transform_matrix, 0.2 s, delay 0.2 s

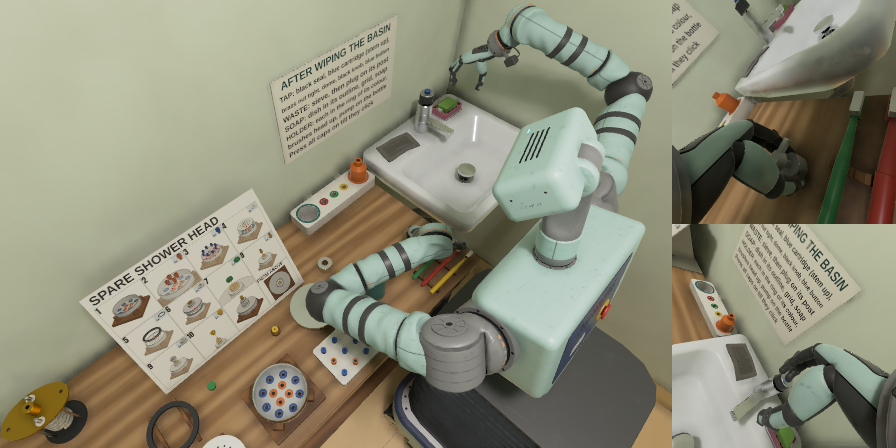R 521 -382 312, 0 0 -100, 94 34 0, 52, tips 12 7 105, 17 71 106, 3 71 105. L 373 -48 17, 0 0 -100, -88 47 0, 24, tips 13 -18 105, 21 -55 106, 6 -55 106. Base. Camera 50 517 968, 46 -39 -80, -69 -73 -4
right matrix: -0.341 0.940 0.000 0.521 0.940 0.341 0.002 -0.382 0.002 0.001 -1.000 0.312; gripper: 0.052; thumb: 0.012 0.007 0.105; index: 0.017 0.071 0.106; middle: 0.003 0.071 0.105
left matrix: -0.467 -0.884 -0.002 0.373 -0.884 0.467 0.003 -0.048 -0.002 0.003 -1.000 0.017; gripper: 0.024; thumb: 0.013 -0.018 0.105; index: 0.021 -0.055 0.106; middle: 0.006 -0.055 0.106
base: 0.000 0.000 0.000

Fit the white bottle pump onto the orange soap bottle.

right matrix: -0.341 0.940 0.000 0.521 0.940 0.341 0.001 -0.382 0.001 0.001 -1.000 0.313; thumb: 0.013 0.006 0.105
left matrix: -0.456 -0.890 -0.002 0.395 -0.890 0.456 0.003 -0.053 -0.002 0.004 -1.000 0.057; gripper: 0.009; thumb: 0.014 -0.031 0.102; index: 0.020 -0.048 0.104; middle: 0.005 -0.048 0.103
